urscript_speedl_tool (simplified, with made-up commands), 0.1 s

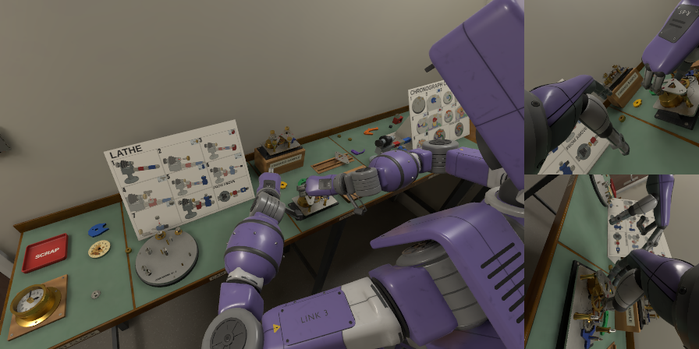R 170 637 613, -8 81 59, -99 -11 2, 35, tips 15 21 124, 24 72 126, 6 69 126, -10 42 56. L 32 596 575, -2 89 46, -9 45 -89, 96, tips 15 12 123, 24 -105 124, 6 -106 125, -10 -40 66. Base. Camera 713, 0 67 74, 100 0 0

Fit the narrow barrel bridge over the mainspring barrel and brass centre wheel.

right: speedl(in_tool([0.011, -0.008, 0.025, 0.00, 0.00, 0.00]), a=5)
right: rq_move(200)
right: set_thumb([0.000, 0.000, 0.000])
right: set_index([0.000, 0.000, 0.000])
right: set_middle([0.000, 0.000, 0.000])
right: set_ring([0.000, 0.000, 0.000])
left: speedl(in_tool([0.000, 0.000, 0.000, 0.00, 0.00, 0.00]), a=5)
left: rq_move(0)
left: set_thumb([0.000, 0.000, 0.000])
left: set_index([0.000, 0.000, 0.000])
left: set_middle([0.000, 0.000, 0.000])
left: set_ring([0.000, 0.000, 0.000])
set_base([0.000, 0.000, 0.00])
